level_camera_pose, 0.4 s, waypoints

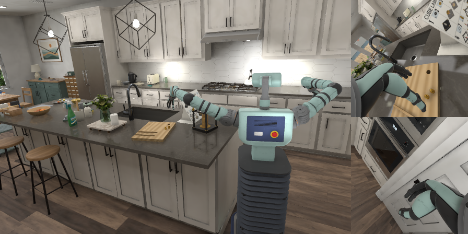R 1125 534 1788, 0 100 0, 96 0 -29, 26, tips 13 19 105, 20 59 106, 6 58 105. L -71 557 1965, 0 100 0, 52 0 -86, 70, tips 12 3 104, 20 -78 107, 5 -81 105. Base. Camera 786, -2 31 95, 100 6 0
R781633697500600500596500471026t500500500i500500500m500500500 L482639741500600500552500414070t500500500i500500500m500500500 B500500500

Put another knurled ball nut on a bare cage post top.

R781633697500600500596500471027t500499500 L475657749500600500562500422044t500488500i500515498m500519500
